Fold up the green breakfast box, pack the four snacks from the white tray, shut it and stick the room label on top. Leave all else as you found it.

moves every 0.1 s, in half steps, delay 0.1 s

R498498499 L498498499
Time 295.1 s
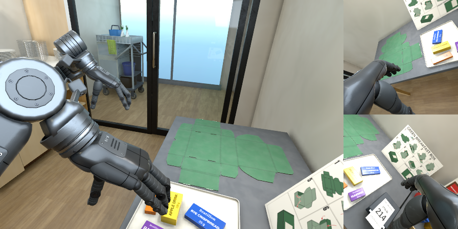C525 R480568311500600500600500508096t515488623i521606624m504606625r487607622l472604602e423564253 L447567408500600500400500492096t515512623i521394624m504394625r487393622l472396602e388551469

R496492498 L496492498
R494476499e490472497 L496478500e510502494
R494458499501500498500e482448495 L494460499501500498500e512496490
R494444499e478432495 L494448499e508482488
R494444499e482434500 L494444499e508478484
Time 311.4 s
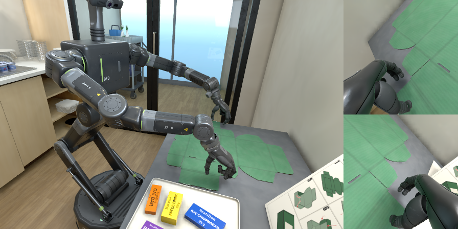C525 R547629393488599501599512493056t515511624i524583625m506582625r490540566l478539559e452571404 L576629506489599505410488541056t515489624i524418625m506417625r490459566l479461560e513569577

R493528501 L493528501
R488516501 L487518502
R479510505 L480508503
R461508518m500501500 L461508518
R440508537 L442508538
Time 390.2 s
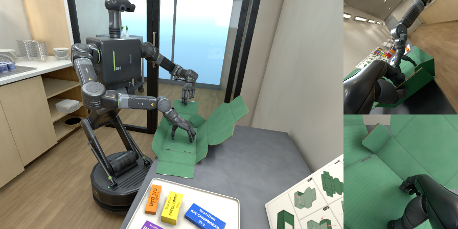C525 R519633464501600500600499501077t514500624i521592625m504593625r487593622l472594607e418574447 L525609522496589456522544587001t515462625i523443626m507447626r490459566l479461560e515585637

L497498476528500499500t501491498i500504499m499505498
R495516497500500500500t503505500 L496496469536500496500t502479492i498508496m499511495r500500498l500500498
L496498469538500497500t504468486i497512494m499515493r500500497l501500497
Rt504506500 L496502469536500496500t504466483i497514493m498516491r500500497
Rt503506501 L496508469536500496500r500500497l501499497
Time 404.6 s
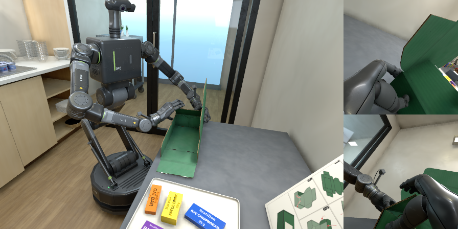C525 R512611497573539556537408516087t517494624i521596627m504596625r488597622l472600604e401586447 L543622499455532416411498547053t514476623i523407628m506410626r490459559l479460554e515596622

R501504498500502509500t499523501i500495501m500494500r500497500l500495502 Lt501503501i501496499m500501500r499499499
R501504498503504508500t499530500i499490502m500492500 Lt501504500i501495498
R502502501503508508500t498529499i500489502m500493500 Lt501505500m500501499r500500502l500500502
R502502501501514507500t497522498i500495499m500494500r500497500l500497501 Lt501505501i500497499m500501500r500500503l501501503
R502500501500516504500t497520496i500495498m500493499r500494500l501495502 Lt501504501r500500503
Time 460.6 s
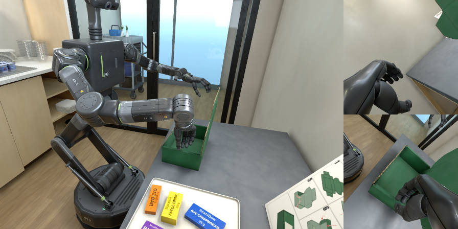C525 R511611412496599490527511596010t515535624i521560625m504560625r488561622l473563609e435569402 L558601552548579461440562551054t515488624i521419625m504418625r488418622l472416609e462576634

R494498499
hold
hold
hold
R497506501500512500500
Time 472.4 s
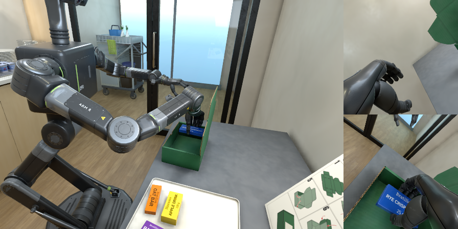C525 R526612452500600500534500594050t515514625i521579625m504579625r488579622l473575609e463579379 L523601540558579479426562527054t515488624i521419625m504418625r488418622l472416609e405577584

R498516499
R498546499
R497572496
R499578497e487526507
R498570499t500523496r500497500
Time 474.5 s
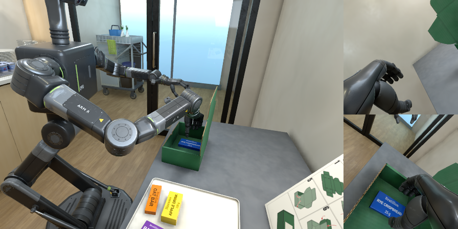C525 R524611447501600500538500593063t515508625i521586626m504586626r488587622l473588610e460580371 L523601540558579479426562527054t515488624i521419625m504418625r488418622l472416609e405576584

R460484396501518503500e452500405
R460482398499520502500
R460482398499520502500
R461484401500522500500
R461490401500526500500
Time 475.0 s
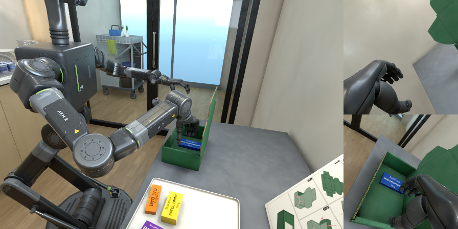C525 R514607420500600500553500585062t515508625i521585626m504585626r488586622l473588610e445579348 L523601540558579479426562527054t515488624i521419625m504418625r488418622l472416609e405576585

R464494405500530500500
R467498408501534503500
R469500412501536503500
R469500412500538500500
R469500412500538500500
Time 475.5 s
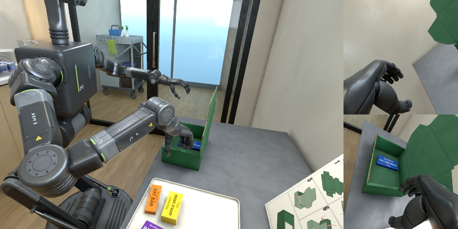C525 R505606397500600500576500566062t515508625i521585626m504585626r488586622l473588610e427575331 L523601540558579479426562527054t515488624i521419625m504418625r488418622l472416609e405576585

R469500412500538500500
R478500421499538502500
R492502442499538502500
R505502460500540500500
R511502465500540500500
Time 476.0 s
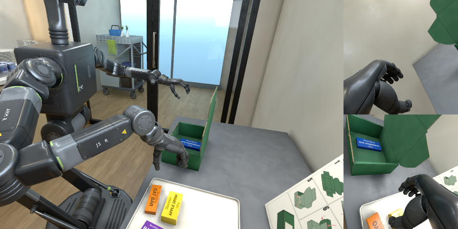C525 R500606379500600500592500539062t515508625i521585626m504585626r488586622l473588610e415569324 L523601540558579479426562527054t515488624i521419625m504418625r488418622l472416609e405576585

R510502467500538500500
R510502464497538501500
R508502463498540499500
R508502463500540500500
R508502463500538500500
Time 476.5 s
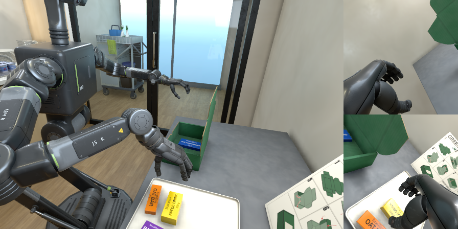C525 R502607370500600500600500505062t515508625i521585626m504585626r488586622l473588610e413569324 L523601540558579479426562527054t515488624i521419625m504418625r488418622l472416609e405576585

R510502464500538500500
R509518471500532500500
R506548480499522502500e502514505
R501556489497512501500
R500532496
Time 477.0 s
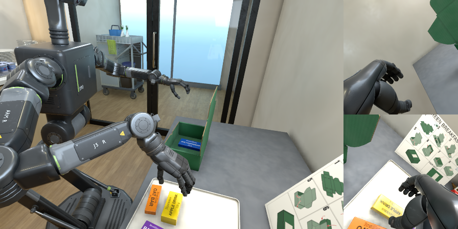C525 R504614361500600500597501474062t515508625i521585626m504585626r488586622l473588610e414572325 L523601540558579479426562527054t515488624i521419625m504418625r488418622l472416609e405576585

hold
R500498500500500500500
hold
R502522501500502500500
R503562499500504500500
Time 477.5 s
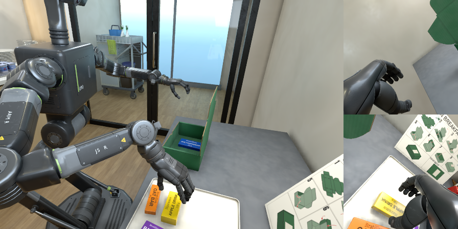C525 R504617361500600500596500473062t515508625i521585626m504585626r488586622l473588610e414573325 L523601540558579479426562527054t515488624i521419625m504418625r488418622l472416609e405576585

R503580499500506500500
R501562498
R500534500t500504500i500496500m500495500r500496500l500498500
hold
R499504502t500504500i500496500m500495500r500495500l500498499
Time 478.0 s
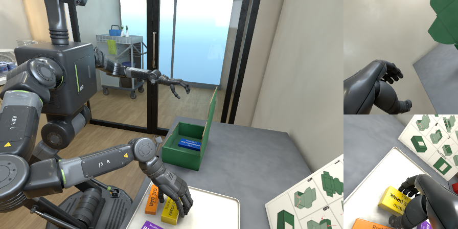C525 R505631361500600500595500470056t516511625i521582626m504582626r488583622l473586610e413578328 L523601540558579479426562527054t515488624i521419625m504418625r488418622l472416609e405576585

R500502500t499504500i500495500m500495500r500495500l500497499
Rt499504500i500495500m500494500r500495500l500496500
R500502500t500504500i500495500m500494500r500495500l500495500
Rt500504500i500494500m500500499r500495500l500495500
R498502499t500499500i500494500r500494500l500495500
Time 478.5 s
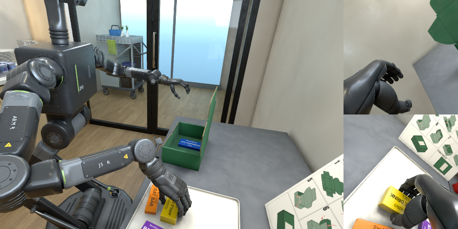C525 R505631361500600499595500470046t515515625i521576626m504576626r488576622l473579609e413579328 L523601540558579479426562527054t515488624i521419625m504418625r488418622l472416609e405576585

Rt500503500i500498500m500498500r500496500l499494500
R498500499t501512499i500495499m500495500r500498499l499494500
R500498500t501522496i499492498m500493499r500497499
Rt501523495i499490497r500497499
R500480500t501524495i500488498m500493499l501498500
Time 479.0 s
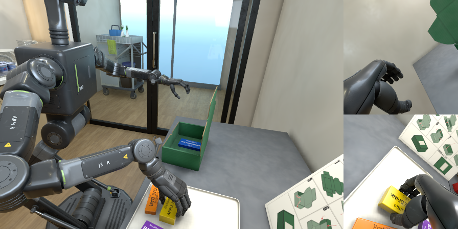C525 R504631361500600499595500470043t516516625i521574625m504574625r488574622l472573609e413579328 L523601540558579479426562527054t515488624i521419625m504418625r488418622l472416609e405576585

R500448500m500492498
R500416500t500522495i500487498
R500396500
R500406504500492500500
R498434508500482500500
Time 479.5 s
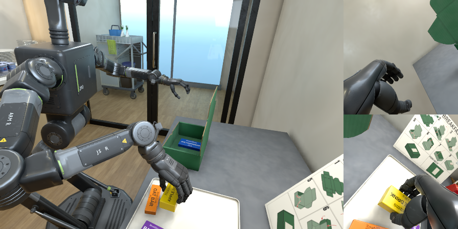C525 R505612362501600500596499472042t516517624i521574626m503574625r488574622l472573609e414572325 L523601540558579479426562527054t515488624i521419625m504418625r488418622l472416609e405576585

R495468513502472501500
R495484518502466501500t499523495m501493498
R494492520500462500500
R493496521500462500500
R493496521500462500500
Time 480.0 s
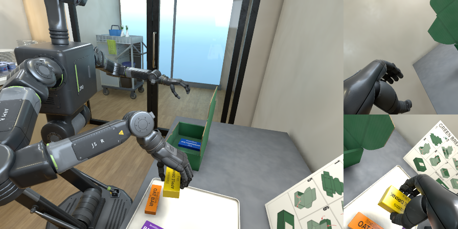C525 R503608366500600500600500501043t516517624i521574626m504574625r488574622l472573609e413569323 L523601540558579479426562527054t515488624i521419625m504418625r488418622l472416609e405576585

R493496521500462500500
R495494522500460500500t498523495e498486495
R495496522500460500500
R493494521501462498500
R493496521502462501500
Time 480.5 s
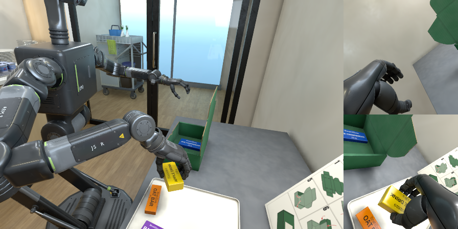C525 R502607372500600499593500535043t516516624i521574626m504574625r488574622l472573609e413566323 L523601540558579479426562527054t515488624i521419625m504418625r488418622l472416609e405576585

R493494521502462501500
R493496521500462500500
R493496521500462500500
R493496521500462500500
R493494521500462500500
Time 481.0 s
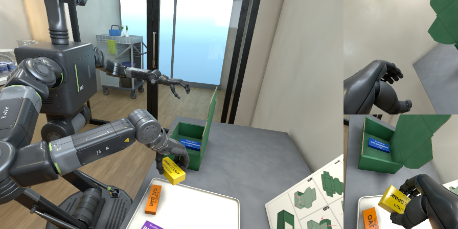C525 R500607377500600500576500565043t516516624i521574626m504574625r488574622l472573609e416568324 L523601540558579479426562527054t515488624i521419625m504418625r488418622l472416609e405576585

R493494521500460500500
R505496539500464500500t497523495
R522500570500472500500
R534502594500478500500
R538500605500480500500
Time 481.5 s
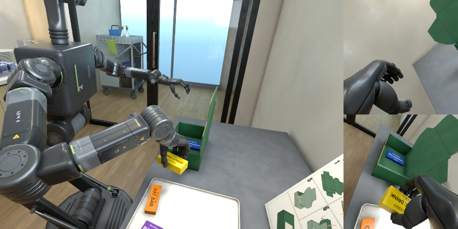C525 R504607391500600500554500584043t515516624i521574626m504574625r488574622l472573609e428574332 L523601540558579480426562527054t515488624i521419625m504418625r488418622l472416609e405576585

R538500605500480500500
R539498603500480500500
R539500603500480500500
R537500603501480498500
R535508602501484498500
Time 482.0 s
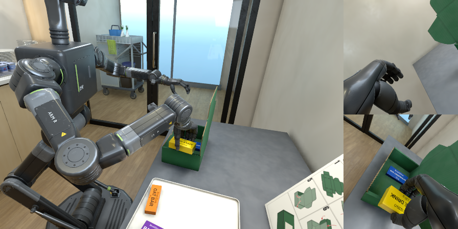C525 R514607419499600500538500592043t515516624i521574626m504574625r488574622l472573609e448579351 L523601540558579480426562527054t515488624i521419625m504418625r488418622l472416609e405576585

R533524596
R525526574500496500500
R511514535
hold
hold
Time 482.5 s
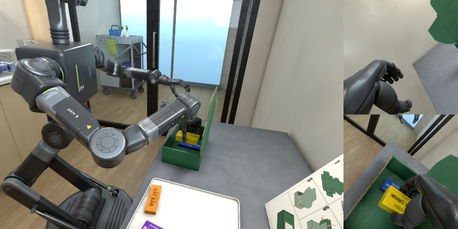C525 R520612434499600499534501594043t515516624i521574626m504574625r488574622l472573609e456581363 L523601540558579479426562527054t515488624i521419625m504418625r488418622l472416609e405576585

hold
R498498499501500498500
R498504499
R498528499e495506497
R497556496
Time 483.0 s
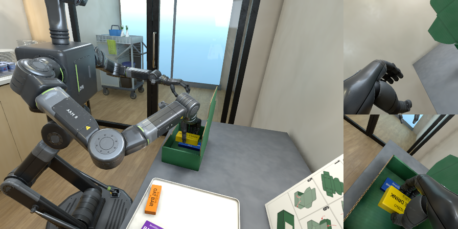C525 R520613434500600500534500594043t515516624i521574626m504574625r488574622l472573609e455581363 L523601540558579479426562527054t515488624i521419625m504418625r488418622l472416609e405576585

R497572496
R498572499
R498560499
R498542499
R499518497
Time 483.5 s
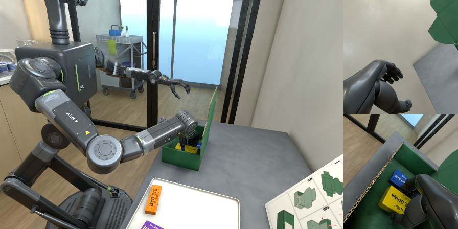C525 R520631434500600500534500594043t514516624i521574626m504574625r488574622l472573609e452587365 L523601540558579479426562527054t515488624i521419625m504418625r488418622l472416609e405576585

R497506496t499517497i500491498m500494498r500498500l500499500
R497496496t500506500i500497500m500498500r500499500
Rt500499500i500501500m500501500r500501500l500501500
R498494499i500502500m500502500l500502500
Rt500499500i500502500m500502500r500502500l500503500
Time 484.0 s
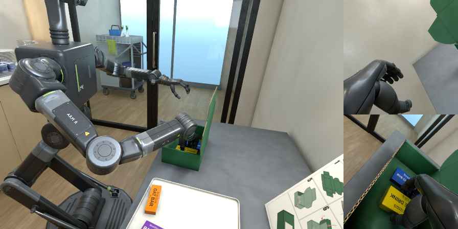C525 R519632433500600500534500594046t515514625i521575626m504575625r488575622l472574609e452588364 L523601540558579479426562527054t515488624i521419625m504418625r488418622l472416609e405576585

R498494499t500499500i500502500m500502500r500503500l500503500
R498488499t500495500i500506500m500506500r500506500l500507500
R499452497i500507500m500507500r500507500l501507500
R500416496500502500500t500500499i500503500m500502500r500503500l500505500
R495402488500504500500t500496500i500505500m500505500r500506500l500507500
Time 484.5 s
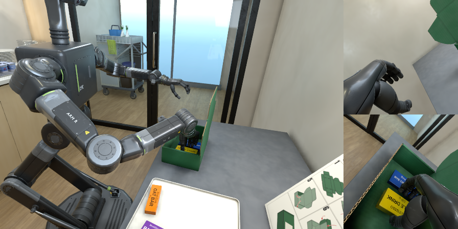C525 R520622433500600500534500594057t515510624i521582626m504582625r488582622l473583609e453585363 L523601540558579479426562527054t515488624i521419625m504418625r488418622l472416609e405576585

R486414475500510500500t500491500i500510500m500510500r500510500l500511498
R476436447500522500500t500490500i500511500m500512500r500511500l500510497
R466460422499532502500l500506498
R464472409500536500500
R464476409502536501500
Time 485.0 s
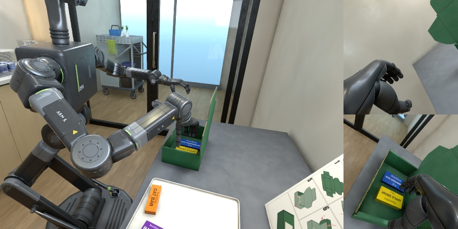C525 R514608419501600500553500585078t515501624i521593626m504594626r487594622l472595607e446580349 L523601540558579479426562527054t515488624i521419625m504418625r488418622l472416609e405576585

R467486415502536501500e439482430
R471494422499536502500
R472500424499536502500
R473500423500538500500
R473500423500538500500
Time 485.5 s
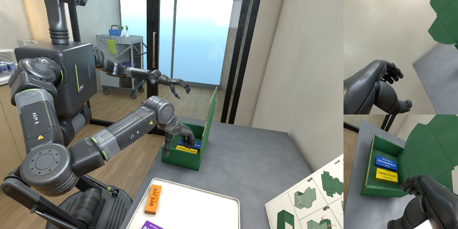C525 R506606398500600500578500563079t515500624i521593626m504594626r487594622l472595607e430576333 L523601540558579479426562527054t515488624i521419625m504418625r488418622l472416609e405576585

R472500424500536500500
R472500424500536500500
R474500424500536500500
R479502428499538502500
R485502434499538502500
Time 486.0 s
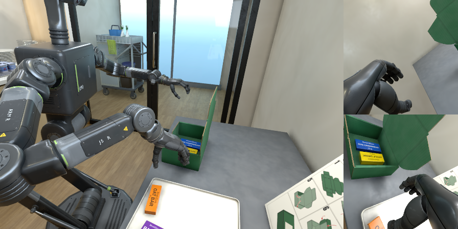C525 R499606379500600500594500534079t515500624i521593626m504594626r487594622l472595607e414568324 L523601540558579479426562527054t515488624i521419625m504418625r488418622l472416609e405576585

R487504439500536500500
R487504439500536500500
R487504439500538500500
R487504439499538502500
R488502437499536502500
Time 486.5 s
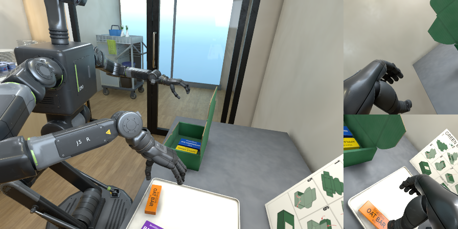C525 R495608363500600500600500501079t515500624i521593626m504594626r487594622l472595607e405561319 L523601540558579479426562527054t515488624i521419625m504418625r488418622l472416609e405576585

R486502436500536500500
R486504436500538500500
R487504439498538499500
R487504439498538499500
R487508442500536500500
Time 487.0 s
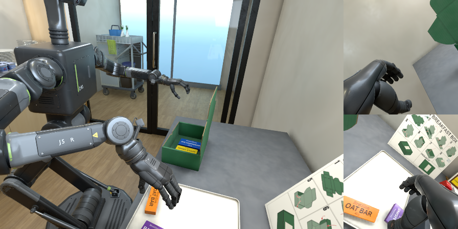C525 R491609347501600500595499468079t515500624i521594626m504594626r487594622l472595607e398553317 L523601540558579479426562527054t515488624i521419625m504418625r488418622l472416609e405576585

R491534457499526502500
R495556475499514502500
R498548490
R499518497500502500500
hold
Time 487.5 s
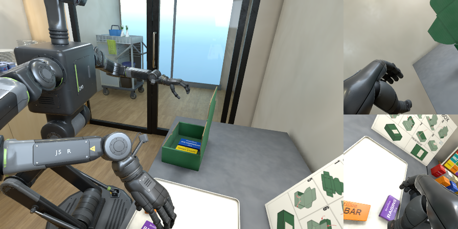C525 R490617341500600500590500456079t515500624i521594626m504594626r487594622l472595607e398554317 L523601540558579479426562527054t515488624i521419625m504418625r488418622l472416609e405576585

hold
hold
hold
R504498500
hold
hold
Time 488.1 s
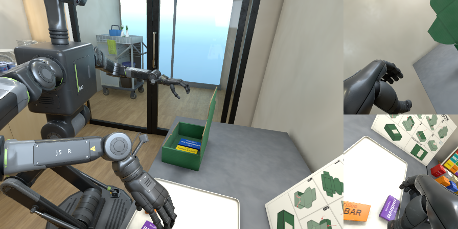C525 R490617341500600500590500455079t515500624i521594626m504594626r487594622l472595607e398554318 L523601540558579479426562527054t515488624i521419625m504418625r488418622l472416609e405576585

hold
R502542501500502500500
R504580500500504500500
R502580501
R501548498t500504500i500499500m500498500r500498500
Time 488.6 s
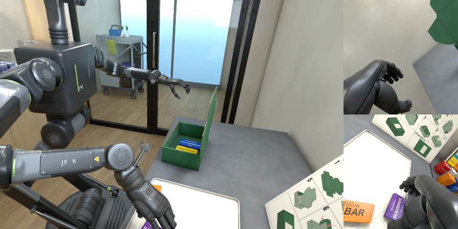C525 R491629341500600500589500454079t515500624i521594626m504594625r487594622l472595607e400561319 L523601540558579479426562527054t515488624i521419625m504418625r488418622l472416609e405576585

R498522499t500506500i500497500m500495500r500496500l500498501
R499508502r500496500
Rt500505500i500497500m500495500r500495500l500497501
R500502500t500505500i500497500m500495500r500496500l500496501
Rt500505500i500497500m500495500r500495500l500496501
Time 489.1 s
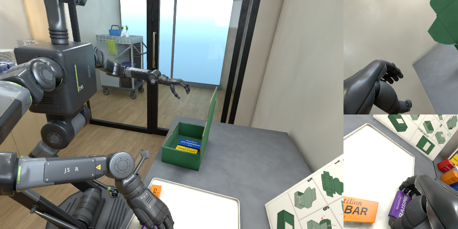C525 R491632341500600500589500454067t515507624i521590626m504588626r488588622l472592608e400562319 L523601540558579479426562527054t515488624i521419625m504418625r488418622l472416609e405576585

R500502500t501500500i500497500m500499500r500495500l500492501
R500502500t500499500i500497500r500501500
R500504500i500497500r500501500l500495500
R500502500i500496500l500496500
R500498500t500505500i500499500m500499500l500501500
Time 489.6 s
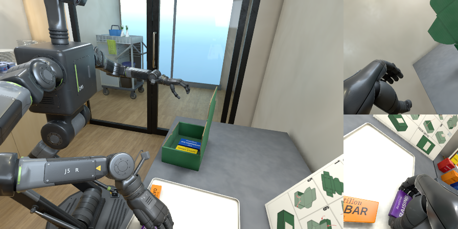C525 R491633341500600500589500454064t515506624i521585626m504586625r487587622l473581609e400563319 L523601540558579479426562527054t515488624i521419625m504418625r488418622l472416609e405576585

Rt501514500i500496500m500497500r500499500
R500492500t501522498i500492499m500494499r500498500
R502464501t501522498i500489499m500493499r500497500
R502432501t501522497i500487499m500491499l500499500
R500404500l500498500
R501396503500498500500
